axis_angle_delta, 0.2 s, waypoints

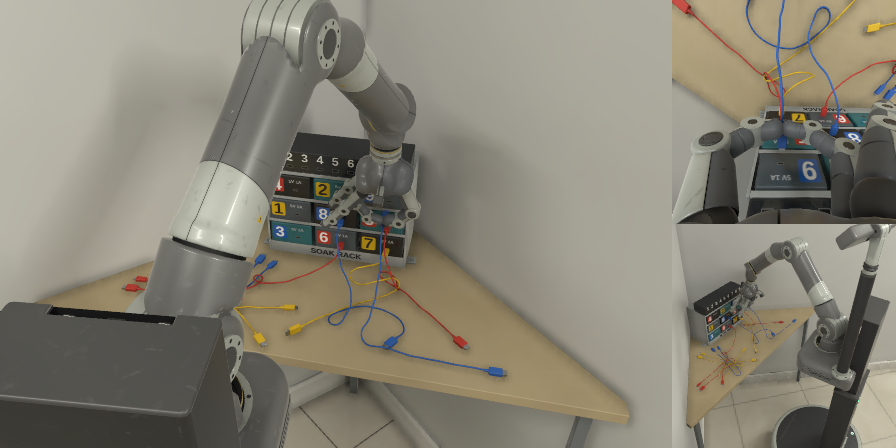R 663 -204 178, 13 0 -99, 12 99 2, 0, tips 0 -12 159, 30 114 166, 0 7 161, -30 115 164. Base. Camera -419 -239 955, 80 10 -59, 12 -99 -1

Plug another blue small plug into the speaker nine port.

position: 1.9 -0.2 -0.3; rotation: -0.70 -0.69 0.17 0.6; thumb: 0.0 0.7 -0.4; index: 0.0 0.5 -0.4; middle: 0.0 -1.0 -0.7; ring: 0.0 0.0 0.0
base: 0.0 0.0 0.0
